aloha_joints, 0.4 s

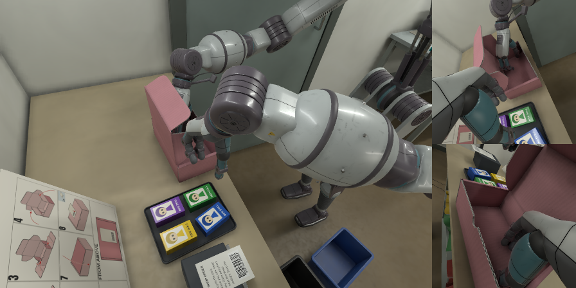R joints 51 17 -36 69 54 -64 -34, 798 -53 824, 0 0 -100, 57 82 0, 57, tips 21 18 154, 30 96 154, 5 96 154. L joints 63 34 -42 80 68 -83 -40, 776 220 991, -1 21 -98, -38 90 20, 61, tips 21 -17 153, 30 -98 154, 6 -99 155. Torso joints 551. Base. Camera 892 565 1474, -24 -62 -75, -96 28 7
[1.102, 0.594, -0.729, 1.397, 1.181, -1.453, -0.701, 0.51, 0.021, -0.017, 0.153, 0.030, -0.098, 0.154, 0.006, -0.099, 0.155, 0.896, 0.298, -0.636, 1.200, 0.951, -1.114, -0.595, 0.48, 0.021, 0.018, 0.154, 0.030, 0.096, 0.154, 0.005, 0.096, 0.154, 0.551, 0.000, 0.000, 0.000]

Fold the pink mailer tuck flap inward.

[1.156, 0.539, -0.730, 1.196, 1.301, -1.506, -0.977, 0.52, 0.021, -0.017, 0.153, 0.030, -0.099, 0.154, 0.006, -0.099, 0.155, 0.884, 0.300, -0.629, 1.200, 0.962, -1.095, -0.612, 0.48, 0.021, 0.019, 0.154, 0.030, 0.096, 0.154, 0.005, 0.096, 0.154, 0.550, 0.000, 0.000, 0.000]
